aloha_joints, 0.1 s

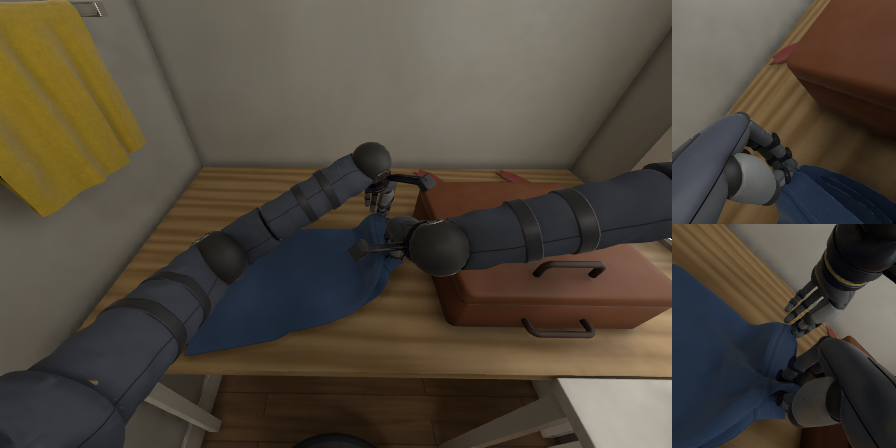R joints 112 32 -120 128 -136 70 -78, 497 -80 877, 18 -3 -98, 98 14 17, 0, tips 15 47 122, 22 58 127, 3 55 125, -12 49 122, -28 50 109. L joints 68 4 -58 76 35 -82 39, 637 -63 876, 1 0 -100, -95 32 -1, 0, tips 14 -47 121, 22 -54 126, 5 -55 125, -13 -49 122, -28 -51 110. Torso joints 581. Base. Head 6 43. Camera 133 8 1298, 73 7 -68, 10 -100 0
[1.184, 0.069, -1.017, 1.335, 0.614, -1.433, 0.675, 0.00, 0.014, -0.047, 0.121, 0.022, -0.054, 0.126, 0.005, -0.055, 0.125, -0.013, -0.049, 0.122, -0.028, -0.051, 0.110, 1.962, 0.556, -2.094, 2.231, -2.374, 1.220, -1.363, 0.00, 0.015, 0.047, 0.122, 0.022, 0.058, 0.127, 0.003, 0.055, 0.125, -0.012, 0.049, 0.122, -0.028, 0.050, 0.109, 0.581, 0.000, 0.000, 0.000, 0.098, 0.752]

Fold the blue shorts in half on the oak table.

[1.190, 0.090, -1.005, 1.360, 0.622, -1.448, 0.668, 0.00, 0.021, -0.079, 0.100, 0.019, -0.031, 0.113, 0.004, -0.044, 0.119, -0.013, -0.049, 0.122, -0.028, -0.052, 0.110, 1.976, 0.547, -2.073, 2.230, -2.340, 1.215, -1.373, 0.00, 0.021, 0.080, 0.100, 0.019, 0.029, 0.113, 0.004, 0.044, 0.119, -0.012, 0.049, 0.122, -0.028, 0.051, 0.109, 0.581, 0.000, 0.000, 0.000, 0.098, 0.753]
